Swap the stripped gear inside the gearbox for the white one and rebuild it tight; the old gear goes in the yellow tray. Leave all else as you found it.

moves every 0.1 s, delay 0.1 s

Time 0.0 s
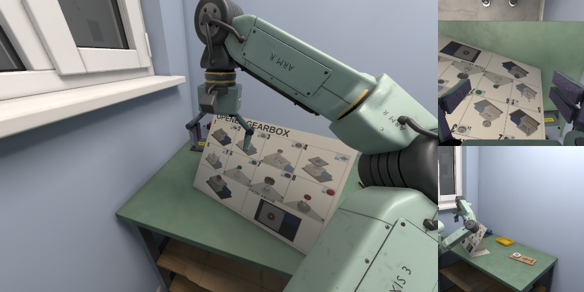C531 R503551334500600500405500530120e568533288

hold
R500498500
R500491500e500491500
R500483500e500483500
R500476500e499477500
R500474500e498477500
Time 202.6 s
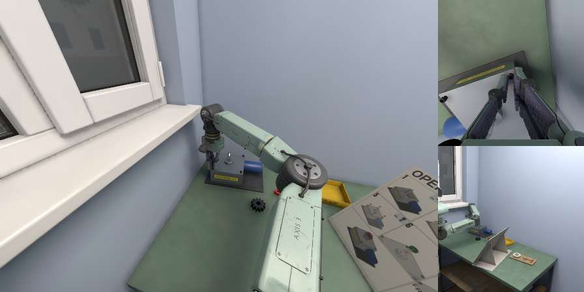C531 R496610389500600500416500554009e553568321

R497500500500442500510
R498500500500462500507
R499500500500483500500
R499500500500496501500
hold
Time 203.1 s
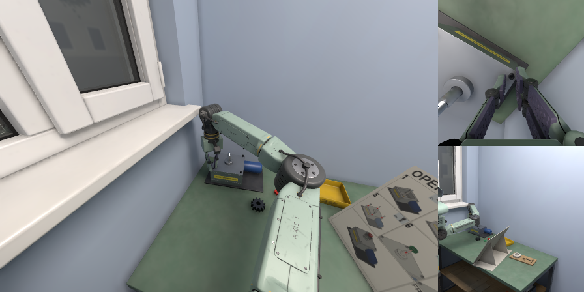C531 R495610389500600500405500468016e552567321

R500500500500500500500
R500500500
hold
hold
R501500500500525500500
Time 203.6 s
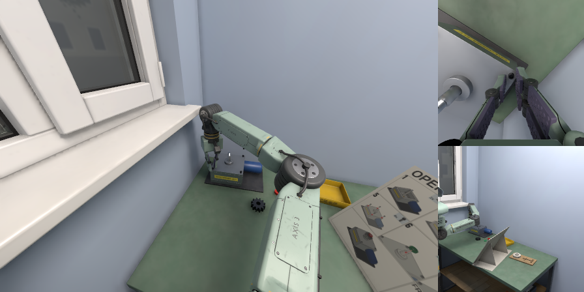C531 R495610389500600500406500467016e552567321

R503500500500550500500
R504500500500561500500
R504500499500561500500
R503500498500562500500
R502500498500561500500e503488494
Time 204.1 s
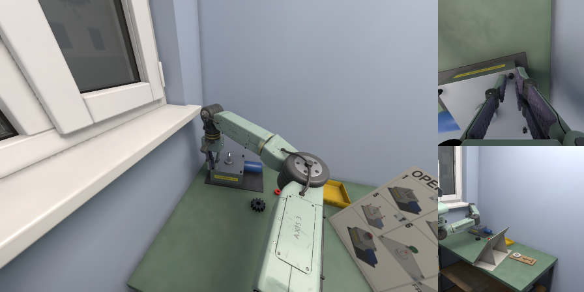C531 R496610389500600500416500554016e553565320

R502500498500561500500
R502499497500563500500
R501500496500562500500
R500500496500562500500
R499500497500563500500
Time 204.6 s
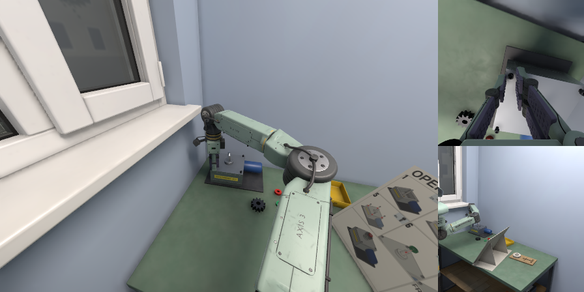C531 R497610387500600500510500599016e554559318

R498499497500562500500
R498500498500561500500
R497500498501561500500
R497500499501562500500e498495499
R497499499500562500500e499502501
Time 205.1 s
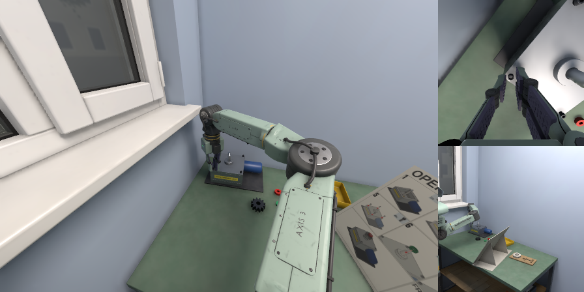C531 R496610386501600500594499535016e553554316

R497500500500563500500
R497500501500561500500e497499502
R497500502500562500500e498503503
R497501502500561500500
R498500503500562500500e497501502
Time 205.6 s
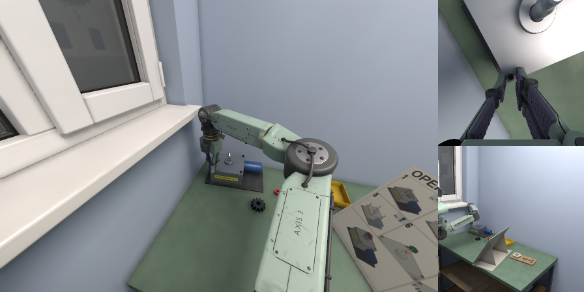C531 R495610386500600500579500439016e552554317

R499499503500562500500e498502502
R500501503500561500500
R500500503500557500492
R500500502500539500500
R500500501500516500500
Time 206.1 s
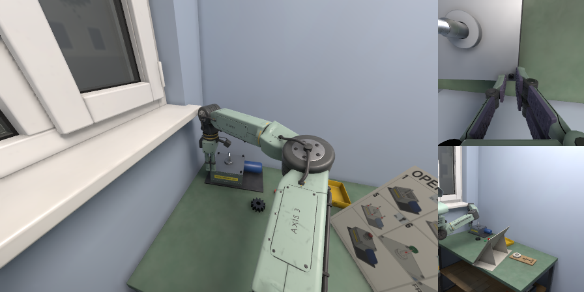C531 R494610388500600499474499403014e550552317

R500500500500504500500
hold
hold
R500500500500500500497
hold
hold
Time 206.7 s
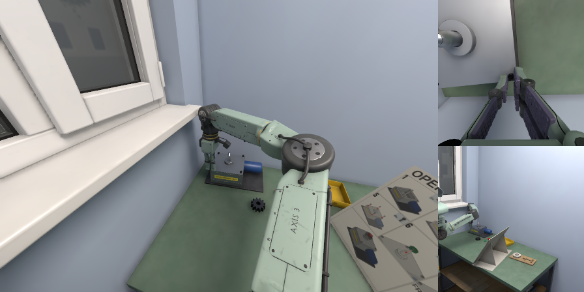C531 R494610388500600499467499405009e550551317

R500500499500475500500
R500500498500450500500
R500500497500439500500
R501500497500438500500
R502500497500438500500
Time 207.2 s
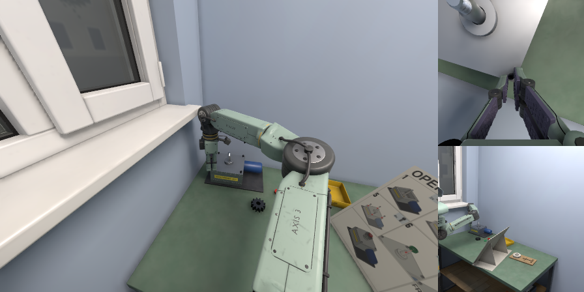C531 R494610387500600499512499401009e551554318

R503500498500437500500
R503500498500438500500
R503500499500438500500
R503500500500438500500
R504500501500439500500
